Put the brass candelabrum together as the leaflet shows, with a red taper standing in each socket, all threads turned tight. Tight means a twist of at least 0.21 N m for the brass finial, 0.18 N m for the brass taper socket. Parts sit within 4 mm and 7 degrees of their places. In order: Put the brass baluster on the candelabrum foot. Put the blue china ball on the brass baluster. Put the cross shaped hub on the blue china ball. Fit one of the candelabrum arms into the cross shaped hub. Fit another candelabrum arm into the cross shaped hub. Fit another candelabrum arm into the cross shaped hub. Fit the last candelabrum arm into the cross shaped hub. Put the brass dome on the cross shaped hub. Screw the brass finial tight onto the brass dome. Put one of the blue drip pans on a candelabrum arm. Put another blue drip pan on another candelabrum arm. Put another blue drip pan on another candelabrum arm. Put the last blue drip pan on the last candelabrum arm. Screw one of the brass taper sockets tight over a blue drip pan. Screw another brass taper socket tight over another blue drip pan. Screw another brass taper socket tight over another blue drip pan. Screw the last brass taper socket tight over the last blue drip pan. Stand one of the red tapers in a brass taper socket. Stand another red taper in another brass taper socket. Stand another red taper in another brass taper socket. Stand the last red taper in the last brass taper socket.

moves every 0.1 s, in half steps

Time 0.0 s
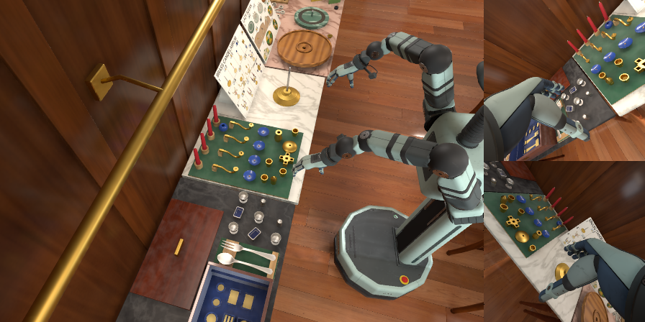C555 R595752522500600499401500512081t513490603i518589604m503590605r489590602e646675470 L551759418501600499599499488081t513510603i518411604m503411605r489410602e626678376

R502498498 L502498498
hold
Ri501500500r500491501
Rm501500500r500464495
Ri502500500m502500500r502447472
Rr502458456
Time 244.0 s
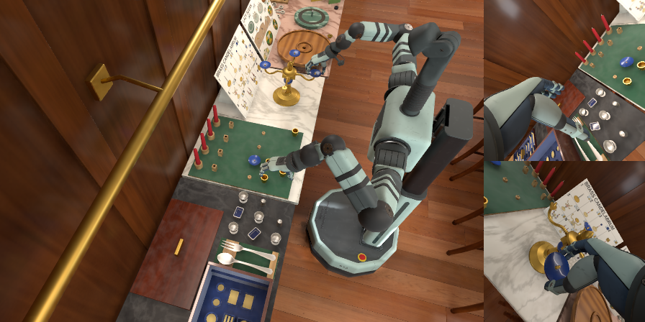C555 R579782578499600500401499511056t512504605i520573606m505573605r491534552e671732583 L521744406501600499594499465081t513510603i518411604m503411605r489410602e584711352

Rt500495500i500506500m500506500r500500501
Rr500500502
Rr500500503
hold
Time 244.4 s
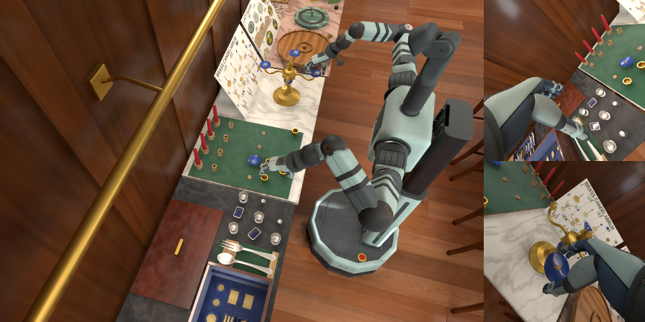C555 R579782578499600500401499511066t512500605i520578606m505578605r491534554e671732583 L521744406501600499594499465081t513510603i518411604m503411605r489410602e584711352

hold
R502484498
R500470496
R488468480
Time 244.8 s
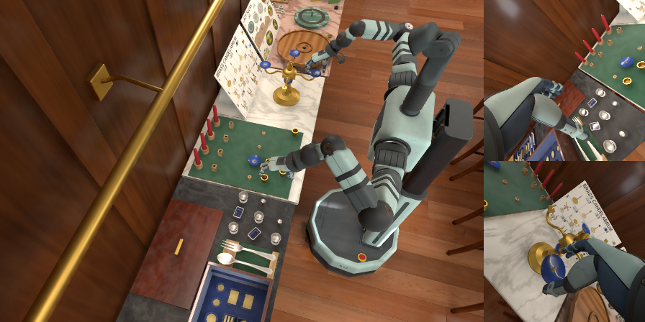C555 R579778578499600500401499511067t512499605i520578606m505579605r491534555e670731583 L521744406501600499594499465081t513510603i518411604m503411605r489410602e584711352

R472474458500496500500
R449490430500492500500
R433506409500492500500
R425518399500492500500
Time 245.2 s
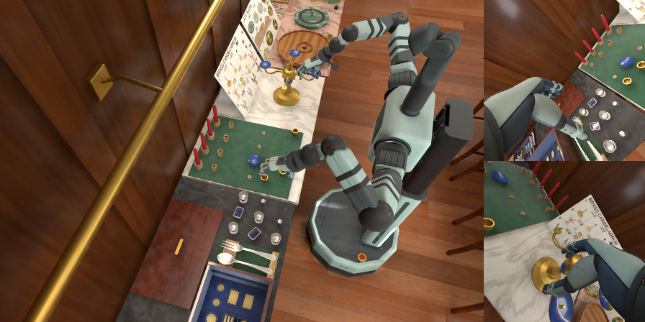C555 R567777561500600500400500506067t512499605i520578606m505579605r491534555e658717582 L521744406501600499594499465081t513510603i518411604m503411605r489410602e584711352

R425524397500490502500e390450477
R427528397500490502500e386468471
R429530401498490502500
R427532401498490502500
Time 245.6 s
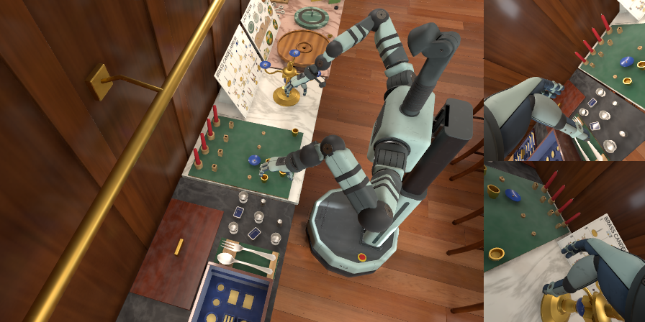C555 R550784538499600499400499498067t512499605i520578606m505579605r491534555e634708575 L521744406501600499594499465081t513510603i518411604m503411605r489410602e584712352

R427532401500490502500
R429534403500490502500
R429536403500492502500
R429538405500492502500e403530431
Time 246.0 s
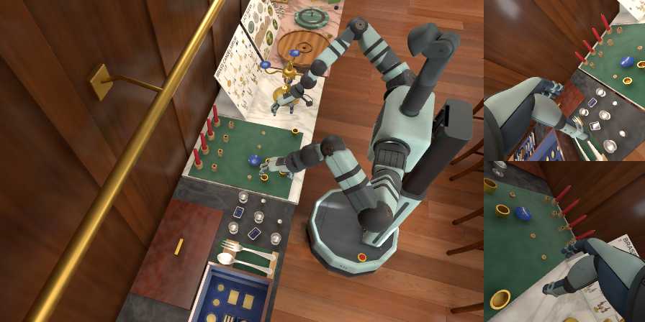C555 R534792516499600499400499491067t512499605i520578606m505579605r491534555e609708560 L521744406501600499594499465081t513510603i518411604m503411605r489410602e585712352

R429538405500490502500
R431540407500490502500
R431542407500490502500
R431546407500490502500
